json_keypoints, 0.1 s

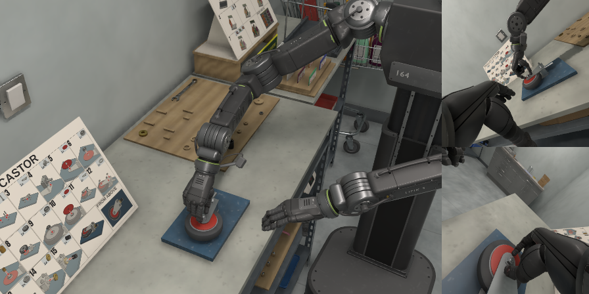R 618 -381 70, -1 0 -100, 99 11 -1, 12, tips 13 22 104, 13 56 105, 5 37 63, -8 34 56, -17 33 50. L 588 -168 117, 12 -27 -96, -41 87 -29, 81, tips 13 10 103, 18 -89 104, 3 -90 105, -11 -90 102, -24 -88 86. Base. Camera 1316 100 938, -68 -41 -61, -52 85 0
{"right": {"points": [619.8, -380.6, 189.7, 602.8, -382.7, 69.9, 634.2, -379.3, 69.6], "thumb": [12.7, 22.4, 104.3], "index": [13.1, 56.4, 105.2], "middle": [5.2, 36.7, 62.6], "ring": [-8.3, 33.9, 55.6], "little": [-17.4, 33.1, 50.1]}, "left": {"points": [573.7, -136.2, 231.3, 568.0, -124.4, 101.8, 608.8, -211.6, 131.2], "thumb": [12.6, 10.4, 103.3], "index": [17.7, -89.1, 104.2], "middle": [3.3, -89.6, 105.2], "ring": [-10.5, -90.1, 102.1], "little": [-23.7, -87.9, 85.7]}, "base": [0.0, 0.0, 0.000]}

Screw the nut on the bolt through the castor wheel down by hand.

{"right": {"points": [619.0, -380.3, 190.0, 603.5, -379.4, 69.9, 635.5, -382.5, 70.1], "thumb": [12.8, 22.6, 104.4], "index": [13.0, 56.2, 105.3], "middle": [4.9, 36.8, 62.6], "ring": [-8.5, 33.9, 55.7], "little": [-18.0, 33.2, 50.2]}, "left": {"points": [574.0, -136.0, 231.2, 568.3, -124.3, 101.7, 609.1, -211.4, 131.1]}, "base": [0.1, -0.2, 0.000]}
